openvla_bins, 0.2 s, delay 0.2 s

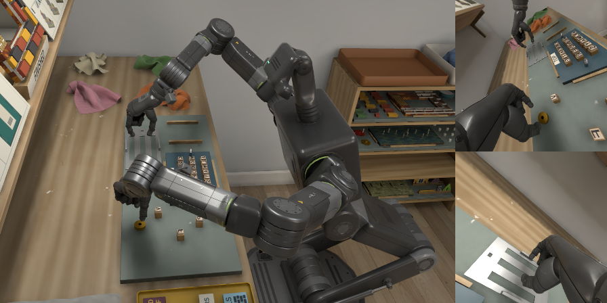R -271 -59 1433, -8 81 59, -98 4 -19, 21, tips 15 22 124, 15 72 126, 7 44 74, -10 40 66, -22 39 60. L -223 147 1155, -8 81 58, 43 55 -71, 21, tips 15 -22 124, 15 -71 126, 6 -44 74, -10 -40 66, -22 -39 60. Base. Camera 894, 8 -81 -58

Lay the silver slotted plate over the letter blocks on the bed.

128 128 128 128 128 128 255 128 102 120 130 153 119 126 173 148 124 163 158 125 147 156 128 128 128 128 128 128 56 128 128 128 128 128 128 128 128 128 128 128 128 128 128 128 128 128 128
